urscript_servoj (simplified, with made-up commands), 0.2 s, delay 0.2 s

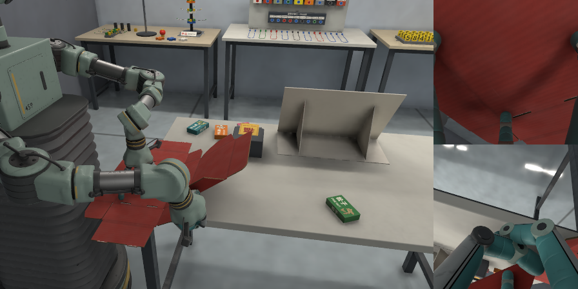R joints 78 34 -84 56 -103 77 16, 671 -236 827, 21 36 -91, -93 36 -7, 84, tips 0 31 96, -14 -8 112, -88 55 134. L joints 75 9 -91 97 -139 108 54, 431 -36 794, 0 0 -100, 100 0 0, 142, tips 0 83 146, 72 -41 147, -71 -41 146. Torso joints 315. Base. Camera 808 -880 1469, -12 86 -50, 99 15 1
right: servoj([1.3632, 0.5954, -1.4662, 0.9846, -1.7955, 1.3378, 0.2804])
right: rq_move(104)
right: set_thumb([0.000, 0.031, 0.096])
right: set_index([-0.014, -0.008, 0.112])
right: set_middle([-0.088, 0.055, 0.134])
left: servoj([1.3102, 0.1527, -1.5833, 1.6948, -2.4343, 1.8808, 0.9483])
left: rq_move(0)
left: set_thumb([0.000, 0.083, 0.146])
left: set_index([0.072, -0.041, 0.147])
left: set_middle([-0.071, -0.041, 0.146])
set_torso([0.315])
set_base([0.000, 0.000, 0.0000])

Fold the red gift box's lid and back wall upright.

right: servoj([1.3848, 0.6140, -1.4941, 1.0976, -1.7839, 1.4018, 0.1834])
right: rq_move(88)
right: set_thumb([0.000, 0.028, 0.102])
right: set_index([-0.018, -0.011, 0.099])
right: set_middle([-0.099, 0.057, 0.125])
left: servoj([1.2834, 0.1536, -1.5816, 1.6536, -2.4125, 1.8664, 0.9252])
left: rq_move(14)
left: set_thumb([0.000, 0.073, 0.149])
left: set_index([0.061, -0.038, 0.150])
left: set_middle([-0.069, -0.036, 0.148])
set_base([0.000, 0.000, -0.0001])
